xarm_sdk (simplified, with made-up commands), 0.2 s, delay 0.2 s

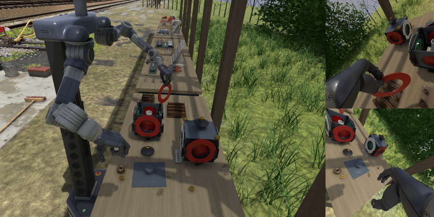R 294 -572 302, 0 0 -100, 87 50 0, 58, tips 15 10 124, 24 83 125, 6 83 125, -10 40 66, -21 39 59. L 488 258 261, 8 -6 -99, -80 58 -10, 0, tips 15 -41 123, 24 -51 126, 6 -52 125, -10 -43 56, -22 -42 51. Base. Camera 468 -1160 841, 1 87 -48, 100 2 5
right.set_servo_cartesian([294.4, -571.5, 301.6, -179.9, 0.0, 119.8])
right.set_gripper_position(511)
right.move_thumb(14.7, 10.3, 124.2)
right.move_index(24.0, 83.0, 125.4)
right.move_middle(6.2, 83.1, 125.1)
right.move_ring(-10.0, 40.4, 65.8)
right.move_little(-21.3, 38.9, 59.3)
left.set_servo_cartesian([488.3, 257.5, 260.8, -174.2, -0.2, -126.0])
left.set_gripper_position(0)
left.move_thumb(15.1, -40.7, 123.1)
left.move_index(24.0, -51.0, 125.6)
left.move_middle(6.5, -51.7, 124.6)
left.move_ring(-10.4, -42.6, 55.6)
left.move_little(-22.1, -42.2, 50.9)
base.move(0.0, 0.0, 0.0)

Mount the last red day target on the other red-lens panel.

right.set_servo_cartesian([294.2, -571.1, 301.9, -179.9, 0.0, 119.8])
right.set_gripper_position(507)
right.move_thumb(14.7, 10.4, 124.3)
right.move_index(24.0, 83.1, 125.4)
right.move_ring(-10.0, 40.2, 65.5)
right.move_little(-21.0, 38.9, 59.5)
left.set_servo_cartesian([454.2, 207.1, 269.3, -174.2, -0.1, -144.3])
left.move_thumb(25.2, -90.9, 84.0)
left.move_index(14.2, -20.3, 106.2)
left.move_middle(2.9, -24.8, 104.6)
left.move_ring(-10.7, -42.9, 55.3)
left.move_little(-21.4, -41.4, 51.6)
base.move(0.0, 0.1, 0.0)
